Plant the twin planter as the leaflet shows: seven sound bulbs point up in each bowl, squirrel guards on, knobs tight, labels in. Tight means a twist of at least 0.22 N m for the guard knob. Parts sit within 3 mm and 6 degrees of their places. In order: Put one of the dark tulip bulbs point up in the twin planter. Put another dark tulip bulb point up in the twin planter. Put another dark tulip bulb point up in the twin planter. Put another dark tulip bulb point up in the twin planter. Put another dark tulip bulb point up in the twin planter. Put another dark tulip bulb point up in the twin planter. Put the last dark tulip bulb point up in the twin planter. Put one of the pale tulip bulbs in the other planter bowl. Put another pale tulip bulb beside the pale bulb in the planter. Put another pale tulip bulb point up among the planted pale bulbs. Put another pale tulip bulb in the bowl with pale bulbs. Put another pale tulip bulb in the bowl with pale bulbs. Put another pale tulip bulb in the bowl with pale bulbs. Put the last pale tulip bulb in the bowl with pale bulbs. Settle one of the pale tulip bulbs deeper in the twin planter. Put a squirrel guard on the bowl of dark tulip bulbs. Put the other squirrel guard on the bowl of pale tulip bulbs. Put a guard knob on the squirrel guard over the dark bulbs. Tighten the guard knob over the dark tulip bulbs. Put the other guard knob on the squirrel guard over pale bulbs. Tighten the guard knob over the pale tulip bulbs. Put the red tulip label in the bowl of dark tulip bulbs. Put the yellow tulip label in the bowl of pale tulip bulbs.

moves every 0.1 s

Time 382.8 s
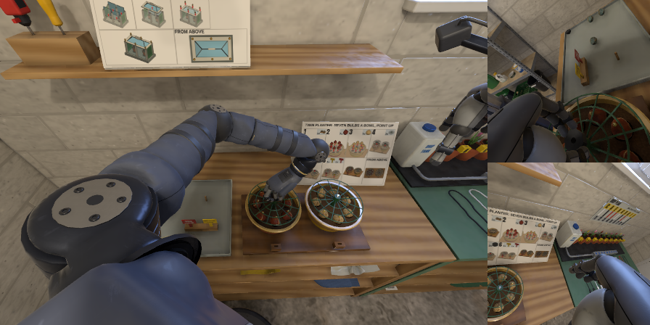C548 R591563315500600500568500573096t515488623i521606624m504606625r487607622l472604602e615544233 L528652345500600500592500539027t524475624i523432625m505435625r490458556l478458551e481577347 E543547

L500477499t497507500i500493500m500492500r500500502l500501501
L500483499t495507500i500493500m501490500r500501504l501503503
Lt494505500i500495500r500501507l500501504
L500498500t495502500l500501503
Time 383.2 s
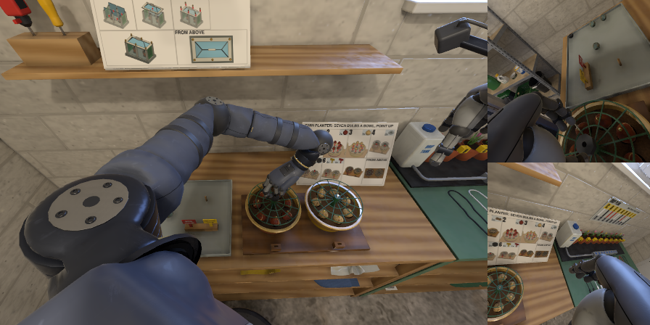C548 R591563315500600500568500573096t515488623i521606624m504606625r487607622l472604602e615544233 L528645345500600500592500539043t519482624i523425626m506425625r490460560l478460554e480573349 E543547

L500500500r500500504l500499504
Lt498500500
Lr500500502 B500500503
Lt499500500r500500502l500500501 B500500513
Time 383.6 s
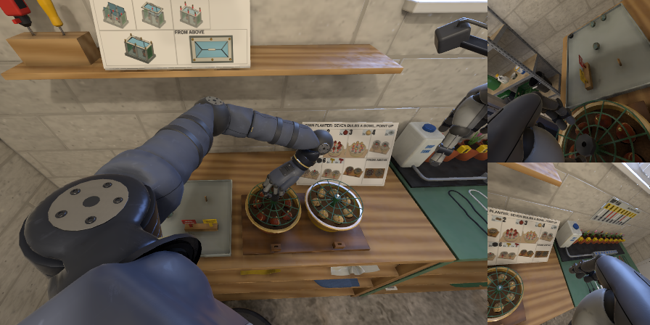C548 R591563315500600500568500573096t515488623i521606624m504606625r487607622l472604602e615544233 L528645345500600500592500539044t516483625i523424626m506424625r490460564l478460557e480573349 E543547

B500500528
R498500501 B500500543
R496500503 L497501502l501501501 B500500555
B500500564
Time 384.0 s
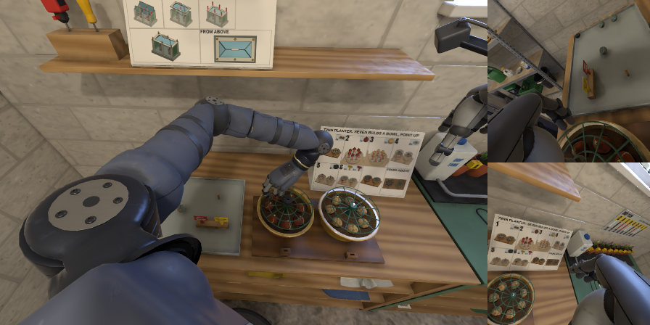C548 R590563315500600500568500573096t515488623i521606624m504606625r487607622l472604602e615544233 L528645345500600500592500539044t515483624i523424626m506424625r490460566l478460558e479573349 E543547

B500500570
R499499500 L499499500l500500501 B500500574
B499500574
B499500571
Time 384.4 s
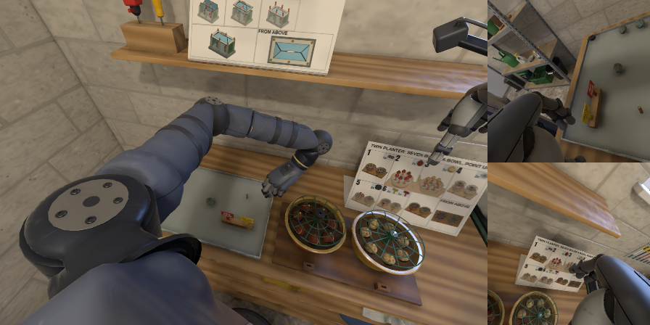C548 R590563315500600500568500573096t515488623i521606624m504606625r487607622l472604602e615544233 L528645345500600500592500539044t515483624i523424626m506424625r490460566l478461559e479573348 E543547

B500500566
B500500558
B499500546
B499500533
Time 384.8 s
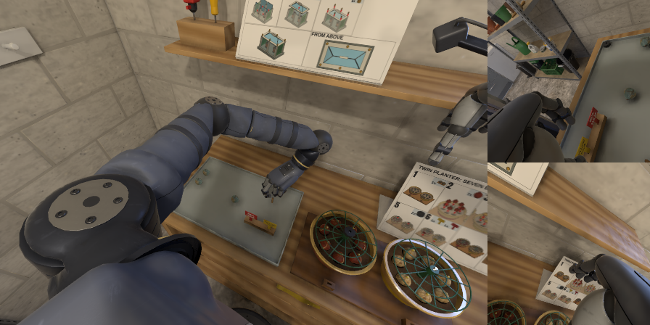C548 R590563315500600500568500573096t515488623i521606624m504606625r487607622l472604602e615544233 L528645345500600500592500539044t515483624i523424626m506424625r490460566l478461560e480573348 E543547

R502500497 L502499497 B500500519
R502500496
R503500497
hold
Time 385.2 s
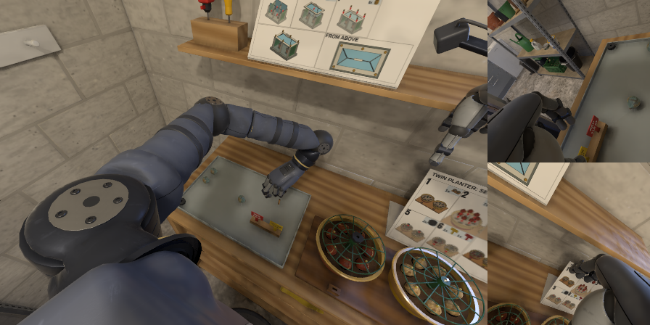C548 R591563314500600500568500573096t515488623i521606624m504606625r487607622l472604602e615544233 L528645345500600500592500539044t515483624i523424626m506424625r490460566l478461560e480573349 E543547

hold
hold
hold
E493503
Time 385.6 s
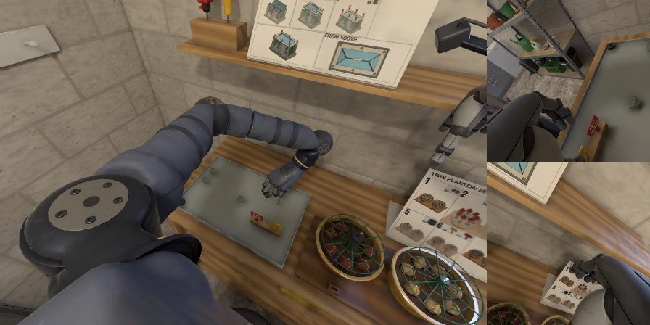C548 R591563314500600500568500573096t515488623i521606624m504606625r487607622l472604602e616544233 L528645345500600500592500539044t515483624i523424626m506424625r490460566l478461560e480573348 E543547

E471511
E439522
E411532
E400536
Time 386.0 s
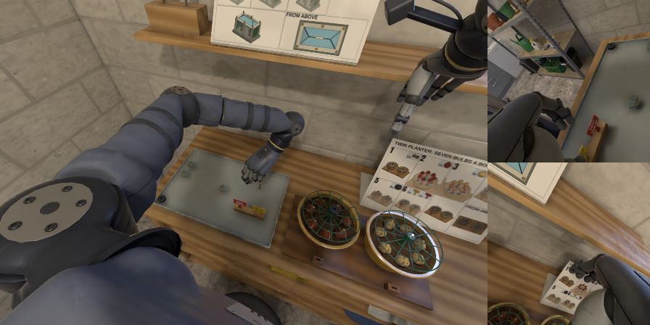C552 R572562331500600500552500585096t515488623i521606624m504606625r487607622l472604602e612542256 L504644349500600500583500556044t515483624i523424626m506424625r490460566l478461560e456571343 E532552

E411532
E440521
hold
hold
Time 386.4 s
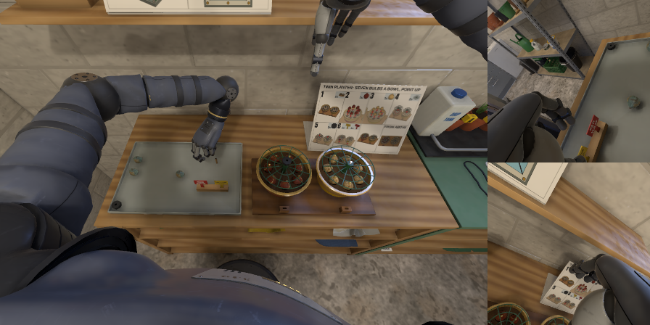C559 R537559350500600500524500597096t515488623i521606624m504606625r487607622l472604602e598540290 L467641346500600500562500579044t515483624i523424626m506424625r490460566l478461560e423569325 E514558

hold
hold
hold
hold
L496503500499494499500
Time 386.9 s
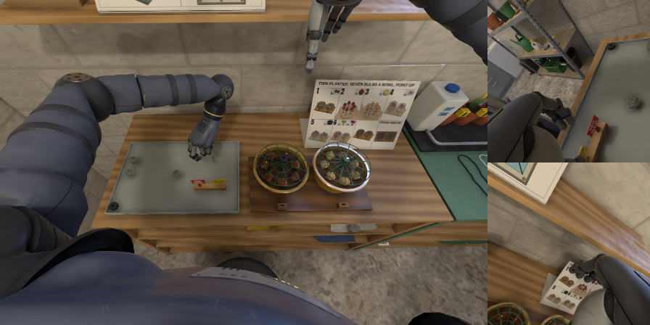C559 R535559350500600500523500597096t515488623i521606624m504606625r487607622l472604602e597540292 L466641345500600500560500580044t515483624i523424626m506424625r490460566l478461560e422569324 E513558

L492508501497488497500
L485515501495483495500
L480522501494481493500
L474527499493478492500
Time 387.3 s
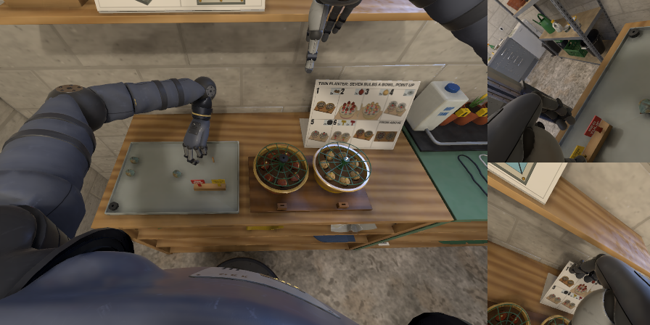C559 R535559350500600500523500597096t515488623i521606624m504606625r487607622l472604602e597540292 L459649346509599493537503593044t515483624i523424626m506424625r490460566l478461560e417573321 E513558

L472529496493476491500
L471529493494475490500
L471527490494475491500
L470525488495475491500e473510479
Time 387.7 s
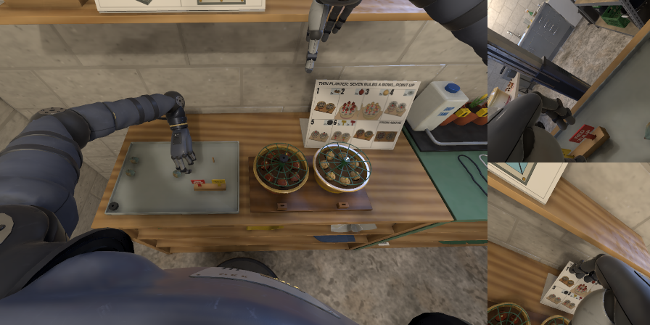C559 R535559350500600500523500597096t515488623i521606624m504606625r487607622l472604602e597540292 L447661342526596490502510599044t515483624i523424626m506424625r490460566l478461560e406580314 E513558

L470523487495475491500e473508477
L470521485496474492500e472508475
L470520483496474492500e472507473
L469517481497474493500
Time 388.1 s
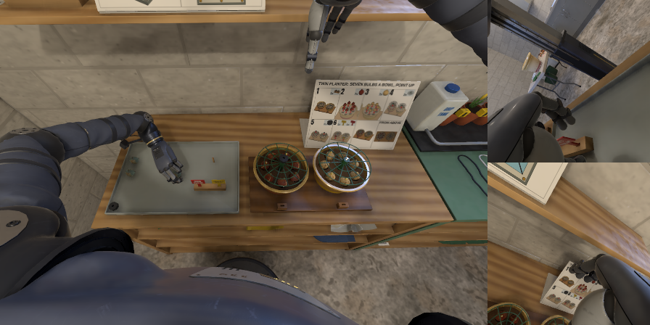C559 R535559350500600500523500597096t515488623i521606624m504606625r487607622l472604602e597540292 L435670336540592497466518592044t515483624i523424626m506424625r490460566l478461560e394584303 E513558

L469515480498474494500
L469513479498474494500
L469512478498473495500
L468509477498473496500e474498461
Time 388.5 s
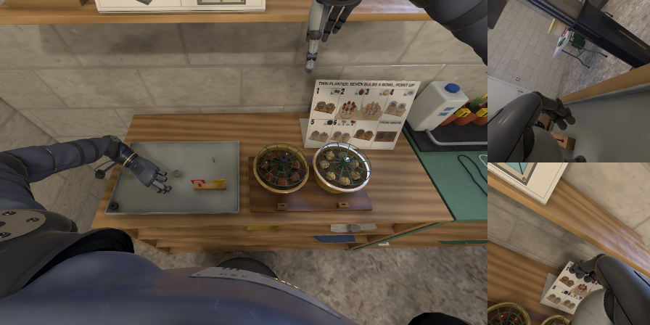C559 R535559350500600500523500597096t515488623i521606624m504606625r487607622l472604602e597540292 L422675328545589511434525571044t515483624i523424626m506424625r490460566l478461560e383584289 E513558

L468507477498473497500e476497460
L467505477498474498500e479492463
L469503479497475500500e482488469
L474502483497480501500e487488476
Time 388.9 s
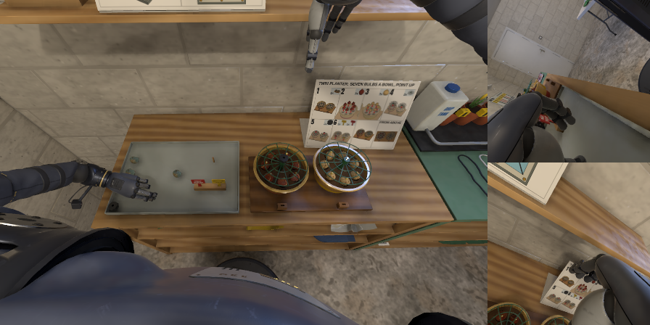C559 R535559350500600500523500597096t515488623i521606624m504606625r487607622l472604602e597540292 L408677319540589524413528541044t515483624i523424626m506424625r490460566l478461560e373580274 E513558

L480501487498485501500e491490482
L483500489498487501500e493491484
L484500489497487501500e493494482
L483499490496487502500e494495479
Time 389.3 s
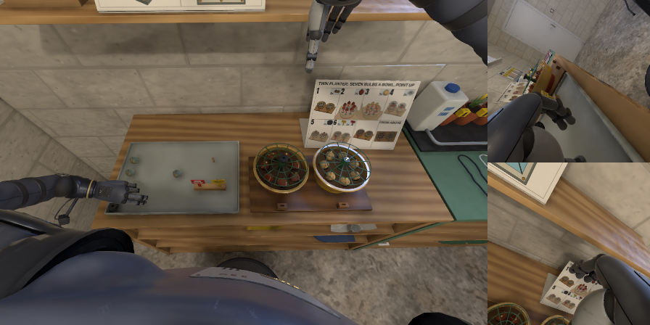C559 R535559350500600500523500597096t515488623i521606624m504606625r487607622l472604602e597540291 L400677314533590527406528521044t515483624i523424626m506424625r490460566l478461560e370576266 E513558

L481499490495486503500e494495478
L476498490494484505500e494491478
L473498491492482506500e494489480
L471497494489480507500e495485486
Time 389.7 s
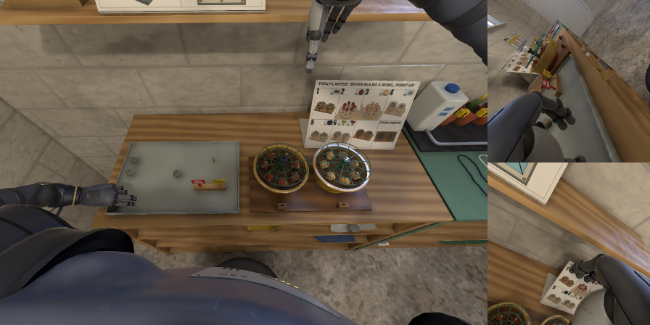C559 R535559350500600500523500597096t515488623i521606624m504606625r487607622l472604602e597540292 L389677311519595524402521494044t515483624i523424626m506424625r490460566l478461560e367573258 E513558

L470499497486480508500e496486495
L472502502485481509500e498490500
L476506506485483509500e500500503
L482511507488485506500e502511502
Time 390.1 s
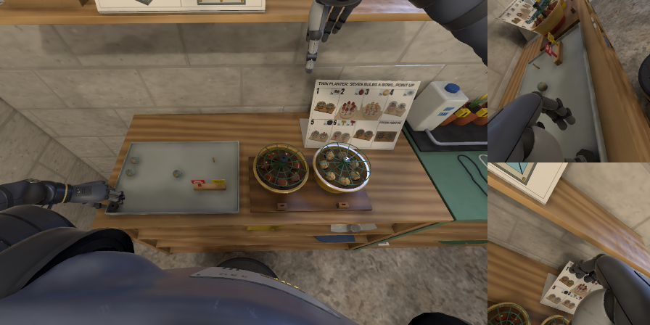C559 R535559350500600500523500597096t515488623i521606624m504606625r487607622l472604602e597540292 L377678311503600506406505465044t515483624i523424626m506424625r490460566l478461560e366570256 E513558

L489514506492488504500e504516499
L495510503496493502500
hold
hold
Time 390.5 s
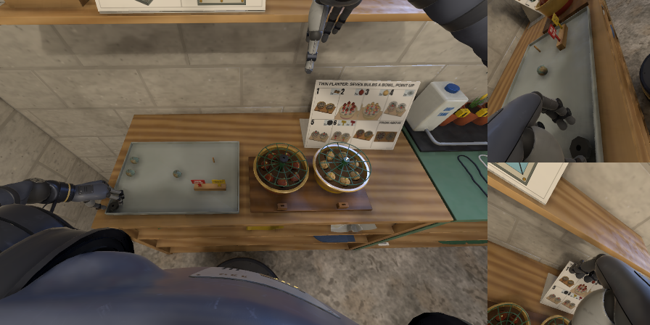C559 R535559350500600500523500597096t515488623i521606624m504606625r487607622l472604602e597540292 L375682312500600500410501457044t515483624i523424626m506424625r490460566l478461560e367575256 E513558

hold
hold
hold
L500502496499500501500
L500504493e500503495
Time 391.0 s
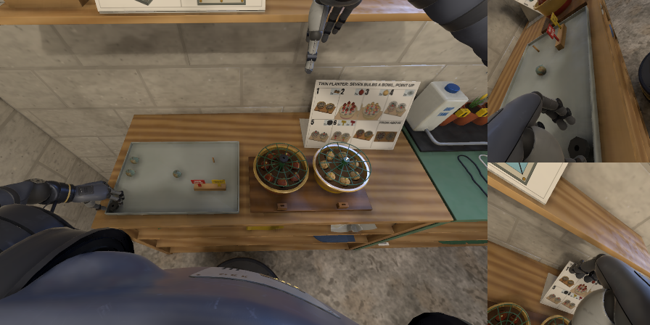C559 R535559350500600500523500597096t515488623i521606624m504606625r487607622l472604602e597540292 L375682311500600499410499457044t515483624i523424626m506424625r490460566l478461560e367575256 E513558

L500506495e502508492
L500507498e503511494
L500506500e503510497
L501505500e502508497
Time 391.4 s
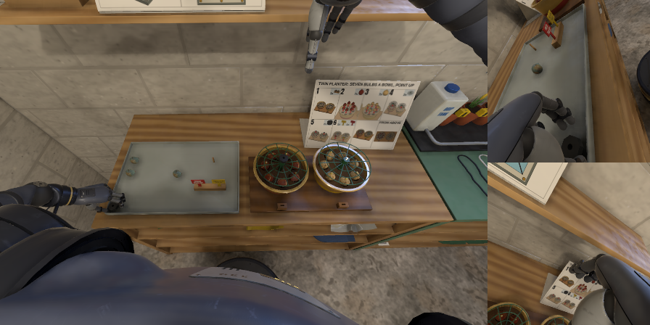C559 R535559350500600500523500597096t515488623i521606624m504606625r487607622l472604602e597540292 L375685310500600500410499457044t515483624i523424626m506424625r490460566l478461560e368579254 E513558

L501503501e502507497
L502502502e502506497
L504501504
L505501505
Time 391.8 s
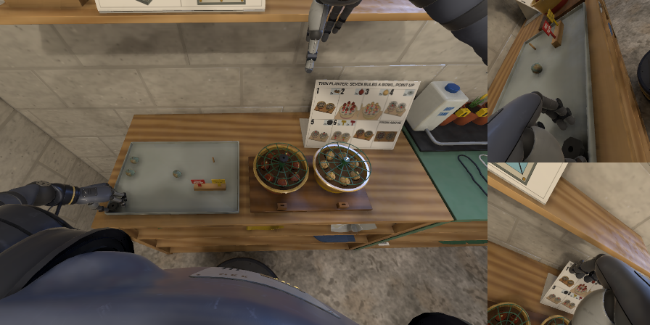C559 R535559350500600500523500597096t515488623i521606624m504606625r487607622l472604602e597540292 L376686312499600500410499457045t515484625i523424626m506424625r490460566l478461560e369581253 E513558

L506501507
L507500509
L508499509
L507499508
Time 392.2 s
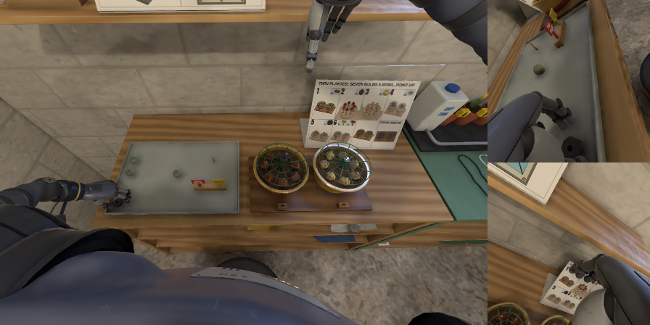C559 R535559350500600500523500597096t515488623i521606624m504606625r487607622l472604602e597540291 L379686315499600499410499457045t515483625i523424626m506424625r490460566l478461560e369582254 E513558

L500499507
L493498506
L493499504
hold
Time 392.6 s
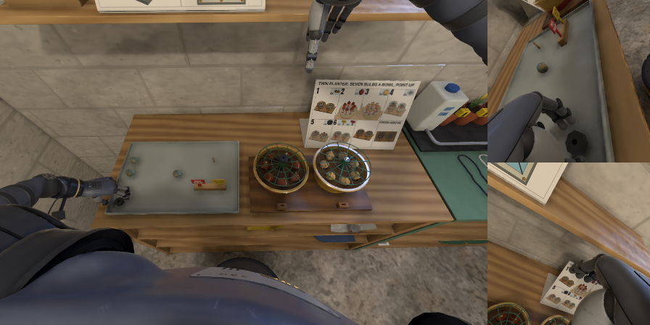C559 R535559350500600500523500597096t515488623i521606624m504606625r487607622l472604602e597540292 L377685317500600500410499457045t515483625i523424626m506424625r490460566l478461560e370583256 E513558

hold
L500499499
hold
hold
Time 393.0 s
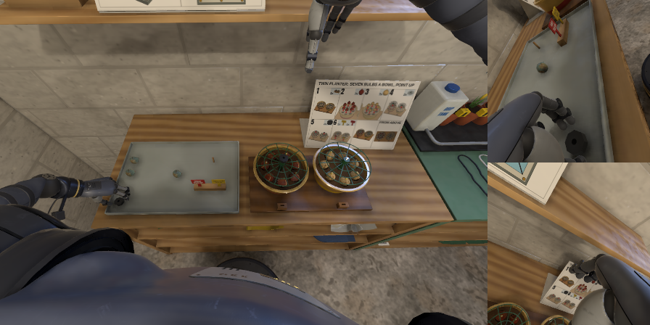C559 R535559350500600500523500597096t515488623i521606624m504606625r487607622l472604602e597540292 L377685317500600500410499457045t515483625i523424626m506424625r490460566l478461560e370583256 E513558

L500501500500503500500
L499503501500506500500
L500506500
L500507500
